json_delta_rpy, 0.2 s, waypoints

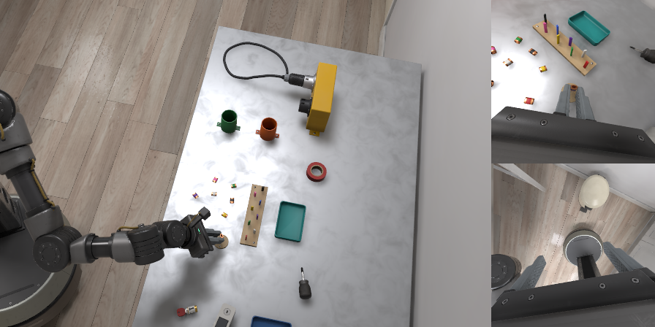R 456 36 275, 0 0 -100, 0 -100 0, 110. L 476 700 47, 1 69 -72, 100 0 1, 12. Camera 1026 443 1559, -43 25 -87, 40 92 6

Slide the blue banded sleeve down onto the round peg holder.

{"right": {"position": {"x": -0.2, "y": -0.2, "z": 0.1}}, "left": {"position": {"x": 0.1, "y": -0.2, "z": -2.6}, "grip": 0.00}}
